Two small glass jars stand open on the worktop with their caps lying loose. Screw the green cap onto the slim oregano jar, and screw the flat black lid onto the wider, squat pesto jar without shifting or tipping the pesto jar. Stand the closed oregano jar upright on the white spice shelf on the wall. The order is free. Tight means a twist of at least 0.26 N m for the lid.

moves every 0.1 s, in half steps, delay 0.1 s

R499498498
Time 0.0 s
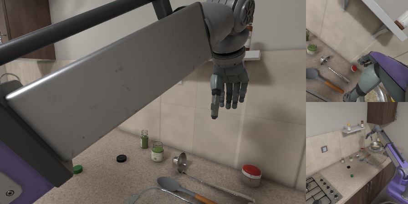C513 R545528348500600500558500582093t515490622i521603619m504605623r487605619l472601598e513490311

hold
Ri501500500r500493502l500498501
Ri502500500m501500500r500464501l501481507
Rm502500500r501442485l504457503
Rm502500500r503439464l509440482
Ri501500500r504461461l509451468
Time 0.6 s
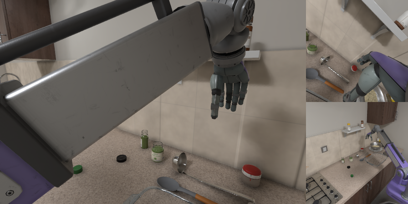C513 R545528348500600500558500582093t515490622i523603619m505605623r487559615l474571605e513490311

Rr503483472l507474470
Rl503492483
Rr500499494
R482506505500498500500t500504500i500497501m500496500l501499497
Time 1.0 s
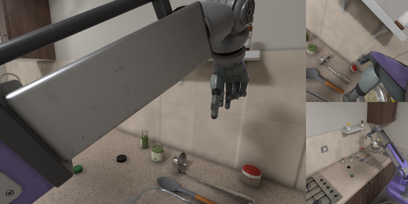C513 R545528348500600500558500582093t515490622i524603619m506605623r491531580l481533572e513490311

R456518516500494500500t500507500i500494502m500493500r500500498l501500499
R423532528500490500500t500510500i500491503m500490500
R398542535500484500500t500511500i500492502m500489500
R383548539500480500500t500511500i500491502m500489500
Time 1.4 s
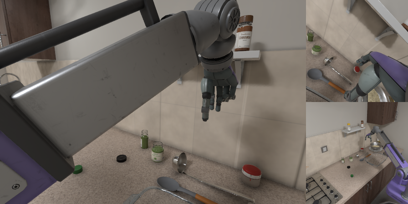C513 R535532352500600500554500584083t515498622i524596621m506597623r491532578l482532571e503495314

R380550540500478500500t500505500i500496501m500495500
R380550542500476500500t500503500i500497501m500496500
R380550542501474502500i500497500
R381548543501474502500t500502500
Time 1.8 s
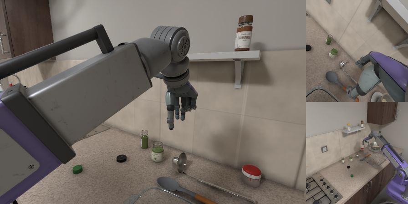C513 R512543360501600500540500592068t515506622i524590623m506589623r491532578l482532571e485505319

R382548541501474502500t500506500i500496501m500495500r500499498l501500499
R380550542500472500500t500499500i500499500m501500500r500500499l501500500
R382550541500472500500t500499500m500501500
R382548541499472502500t500498500i500501500m500502500l500500501
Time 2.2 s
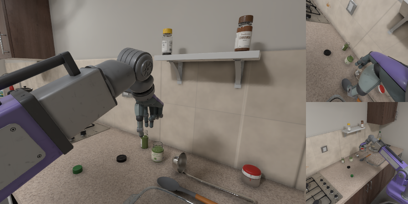C513 R488553369501600500523500597063t515509622i524587623m506586623r491531578l482532570e468514324

R382548541501472502500
R380550542501472502500
R380550540501472502500
R382550541499472502500
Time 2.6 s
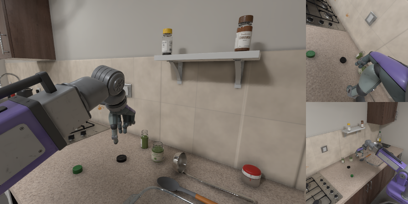C513 R464563377501600500504500600065t515508622i524587623m506587623r491532578l481532571e453522330

R382550541500474500500
R383550543502474501500
R382550541501476502500
R386552540501478502500
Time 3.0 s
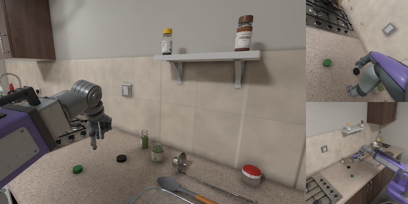C513 R441573385501600500486500599065t515508622i524587623m506587623r491532578l481532571e438531337

R396554536499482502500
R421556529502486501500
R446556520502490501500
R473542509501494502500
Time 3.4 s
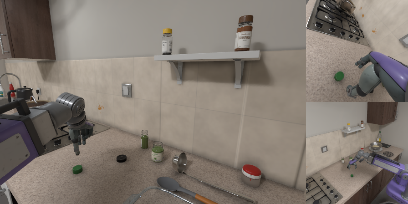C513 R422584392501600500475500597065t515508622i524587623m506587623r491532578l481532571e426540342

R489520503
hold
hold
hold
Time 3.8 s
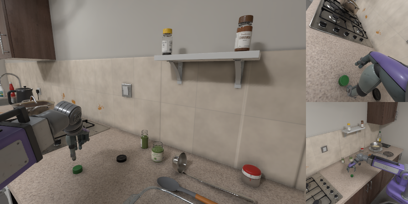C513 R419588393500600500473500596065t515508622i524587623m506587623r491532578l481532571e425542343

hold
hold
R503498497
hold
R503496497
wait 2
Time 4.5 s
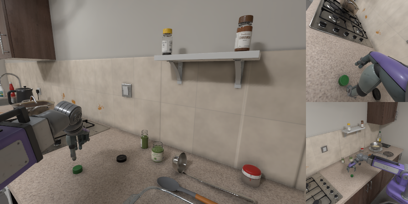C513 R420588393500600500473500596065t515508622i524587623m506587623r491532578l481532571e426542343

hold
R501528496t500503500i500501500m500498500
R500558494t500505500i500499500m500495500
R500572494t500505500
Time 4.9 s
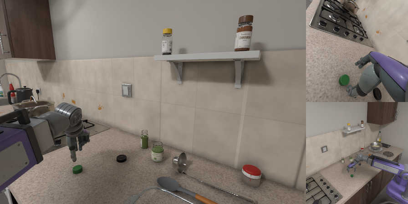C513 R420593393500600500473500596062t515510622i524587623m506585623r491532578l481532571e426546342

R500568494i500497500
R501554496i500497500
R501540496i500497500
R501524498i500501500m500498500
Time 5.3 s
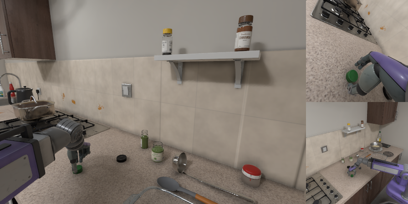C513 R419605392500600500473500596055t515513622i524584623m506583623r491532578l481532571e425555342

R501516498t500508499i500497500m500494499r500499497l501500498
Rt499500500i500499500m501500500r500499500l501501500
Rt500504500i500498500m500499500r500499500l501500500
Rt500496500m500503500r500500501
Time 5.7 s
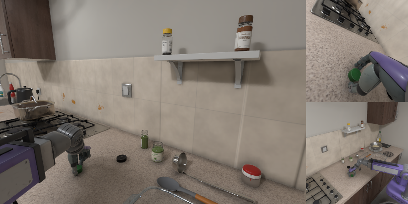C513 R419607392500600500473500596050t515516622i524582623m506580623r491531578l482532570e425557342

Rt500496500l500500501
Rt500495500
R501500498t500498500
R501502498
R501504498501498498500
R502498499500500500500
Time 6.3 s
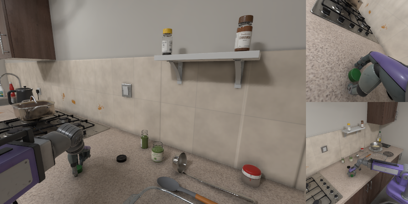C513 R419607392500600500473500596054t515513622i524582623m506582623r491531578l482532570e425557342

hold
hold
Rt500501500
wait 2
R501496496502498499500t500503500i500499500m500497500
R501494496t500505500i500497500m500495500
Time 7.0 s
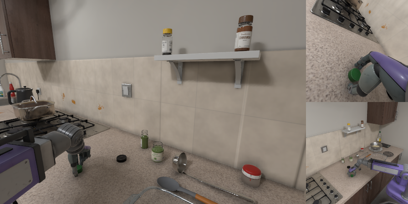C513 R419607392500600500473500596054t515513622i524582623m506582623r491531578l482532570e425557342

hold
R501496498m500495500
Ri500497500m500496500
Rm500496500
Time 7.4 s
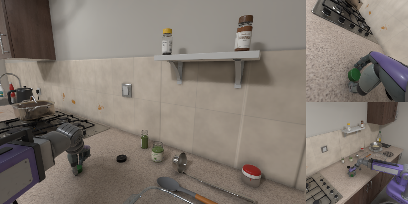C513 R419607392501600501472500596045t515518622i524579623m506576623r491531578l482532570e425557341

Rt500501500m500496500
Rt500502500i500496500m500496500
Rt500504500i500493500m500496500
Rt500504500i500493500m500496500
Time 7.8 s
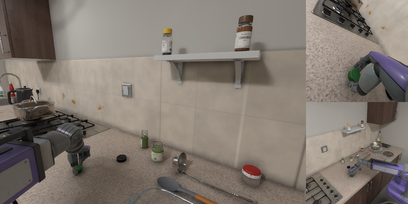C513 R419607392501600501472500596038t515520622i524574623m506570623r491531578l482532570e425557341

Rt500504500i500493500m500496500
Rt500499500i500493500m500501500
Rt500501500i500495500m500499500
Rt500510498i499495499m500496499r500500498l501500499
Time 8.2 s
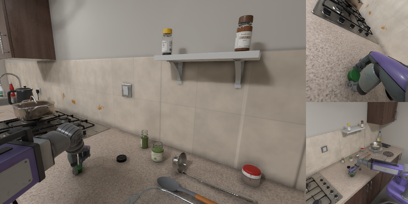C513 R419607392501600501472499596035t515519622i524568624m506570623r491531578l482532570e425557341

Rt501519495i499493498m500492497r500499496l502499496
Rt501513497i499496499m500496499r500499496
Rt502513497i499494499m500495498r500499496l502499496
Rt502514497i499492499m500493498r500499496l502499496
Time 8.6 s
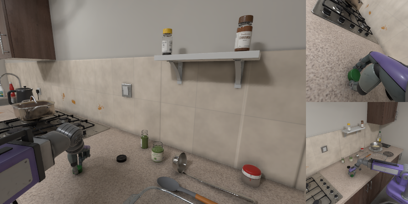C513 R419607392501600501472500596032t515521622i524569623m506569623r492530575l483531566e425557341

Rt502515496i499491498m500492497r500499496l501499496
Rr500499496l501499496
Rr500499496l501500497
Rt501516496m499493498r500499496l501500497
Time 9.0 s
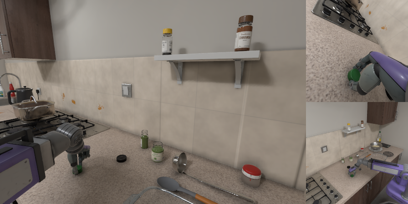C513 R419607392501600501472500596032t515521622i524568623m507568622r492529570l484530561e425557341

Rr500499496
R501488498e499490502
R501474498t502516496r500500496l500501499e499474502
R501456498e499458502
R501444498e499448502
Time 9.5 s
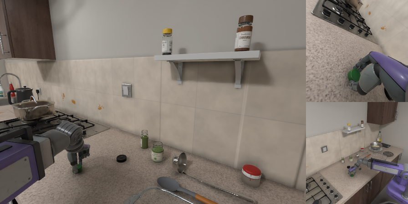C513 R419603392501600501472500596032t515521622i524568623m506568623r492528567l484530558e425552341

R501442498r500500497l500501499e499446502
R501444498e501448502
R502452499e502454501
R503454497e502456501
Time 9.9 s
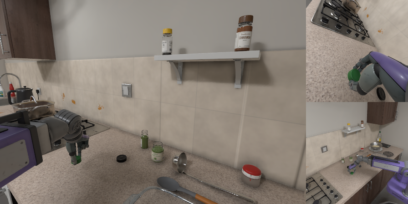C513 R419593392501600501472499596032t516521622i524568623m506568622r492528565l483531556e425542341

R501460496e500460500
R501470498e500470500
hold
hold
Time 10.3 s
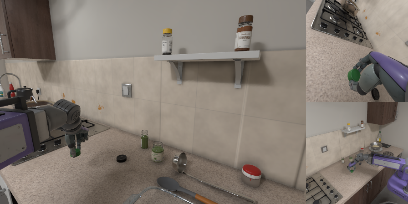C513 R419586392501600501472500596032t516521622i524568623m506568622r492528564l483531556e425536341

hold
hold
hold
R525490514
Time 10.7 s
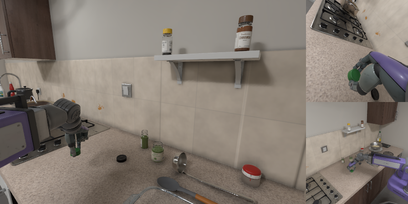C513 R419586392501600501472500596032t516521622i524568623m506568622r492528564l483531556e425536341

R551484533498498499500
R578476556
R593470568500498500500
R604468574500498500500t501518495i498491498m500492497r500501498
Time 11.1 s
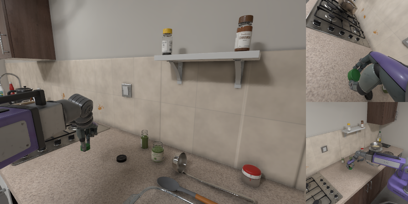C513 R432582402501600500471500596032t516521622i524568623m506568622r492528564l483531556e437533352

R604468572500496500500t501520495i498489498m500491497
R602468571500496500500t501522494i498489498m500490497
R602466571502496501500
R604466574502496501500
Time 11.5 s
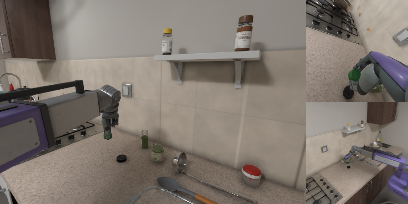C513 R452576417500600499468501595031t515522622i524568623m506568623r492529564l483531556e455528368

R602468573i499488497
R602468571500496500500
R600468571
R597468568501496498500
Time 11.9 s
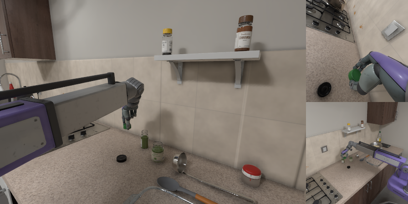C513 R473570432499600499466501594031t515522622i525567623m506569623r492529564l483531556e475522385

R587472560502498499500
R575474551
R555480539
R531486522
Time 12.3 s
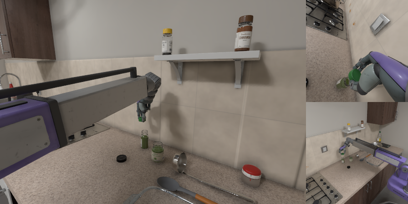C513 R488566443500600500465500594031t515522622i525567623m506569623r492529564l483531556e489518396

R511494505500498500500
R501496496t503521494m500488496
hold
hold
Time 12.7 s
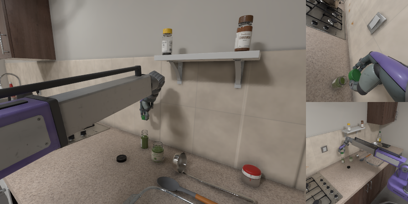C513 R489565444500600499464500593031t515522622i525567623m506568623r492529564l483531556e491518398

hold
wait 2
R499496498
hold
hold
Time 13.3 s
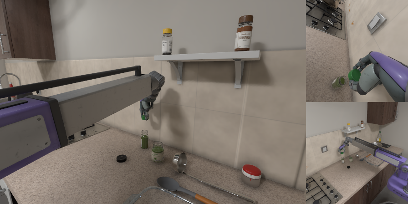C513 R489565444500600499464500593031t516522622i525567623m506568623r492529564l483531556e490517398

hold
R501498496
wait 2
R499522496
R497546495
R495560494
R497556495
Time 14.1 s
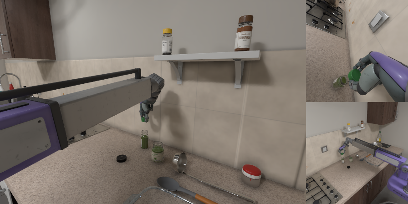C513 R489571444500600499464500593031t516522622i525567623m506568623r492529564l483531556e490524397

R499546496
R499534496
R501520496
R501512496
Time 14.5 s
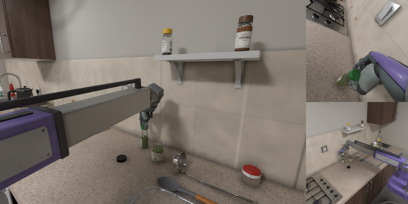C513 R488580443500600499464500593031t516522622i525567623m506568623r492529564l483531556e490531397

R501508498
R501506498
R501506498
R501508496
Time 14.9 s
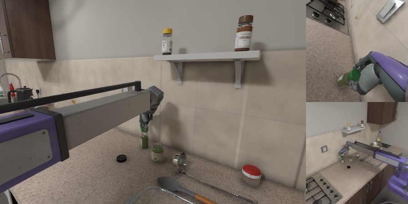C513 R488582443500600499464500593031t516522622i525567623m506568623r492529564l483531556e490533397

hold
hold
hold
R501500498t502526492i497487497m501487495l501500501
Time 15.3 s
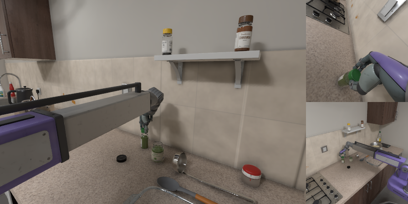C513 R488583443500600499464500593031t516522622i525567623m506568623r492529564l483531556e490533397

R501512498t503536485i496481494m500481491
R501524498500506500500t504537484i496480494
R501526498501528498500t504538484r499500499
R501522498501554498500
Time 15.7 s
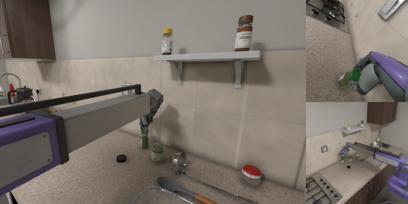C513 R488585443500600500470500596030t515522622i523566623m506567622r492529564l483531556e488536396

R501520498500578500500
R500518500500592500500
R500516500500600500500
R500516500498602499500
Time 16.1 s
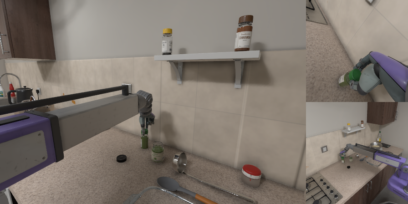C513 R488586443500600500527500596030t514522622i523567623m506568622r492529564l483531556e474536393

R502518501498602499500
R502518501498602499500
R502518499499602498500
R502516499499602498500
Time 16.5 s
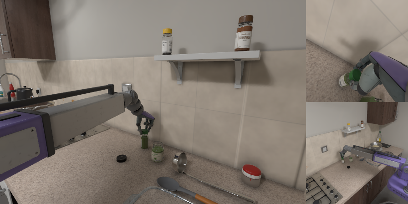C513 R489586444499600500582500558030t514522622i523567623m506568622r492529564l483531556e460536401

R501518498498592499500
R500518500498576499500
R500518500498546499500
R500518500498520499500
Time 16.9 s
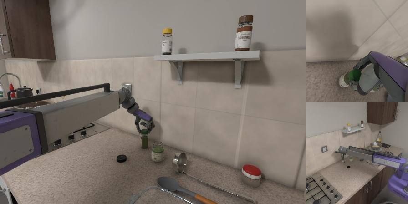C513 R489586444500600501599500511030t513522622i523567623m506568622r492529564l483531556e455536413

hold
hold
R500500500499498502500t504529489i499485496m500485495l500500501
R500500500499496502500t501510498i500495499m500495499r500500499l500500501
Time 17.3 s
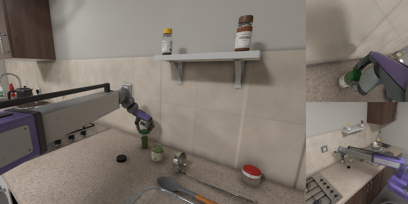C513 R489586444500600500600500509030t513522622i523567623m506569622r492529564l483531556e454536413

R500500500499494502500t500499500i499500500m500501500r501500500l501500500
Ri499501500r501500500l501500500
Ri499501500r499500500
R501498496500498500500t500500499i500501500m500501500r499500500
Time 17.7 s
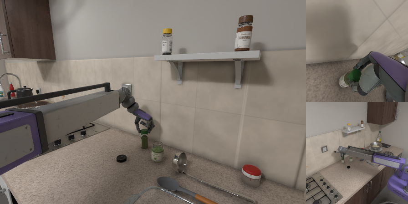C513 R489586444500600500599500512034t513520622i523569623m506570622r493529564l483531556e455536413

R501482496500490500500t500498500i500503500m500503500
R501466496500478500500t501494500i500508500m500508500r500500503l500499504
R499470496500452500500t501494500i500510500m500510500r500501506l500499506
R499484496500426500500t501496500m501507500l499500509
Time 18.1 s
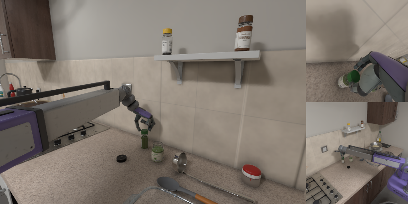C513 R489581444500600499596500527046t514516622i523576623m506578622r492529567l483530559e456532409

R499496496501412502500t501500500m501502500l500501506
R501498496501408502500r499501503
R499498496502410501500r499501503l500502506
R501498496502410501500i501500500r499501503l500501506
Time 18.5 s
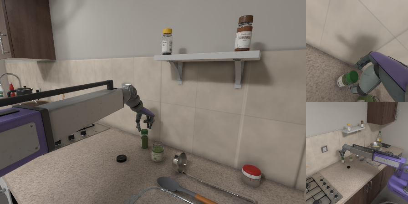C513 R489581444500600498564501577049t515515622i523579623m507580622r492530573l482531565e465532397

R502498494502410501500r500501503
R502498494503408503500r500500502l500501502
R501498496503408503500r500500502l500501502
R501498496501410502500
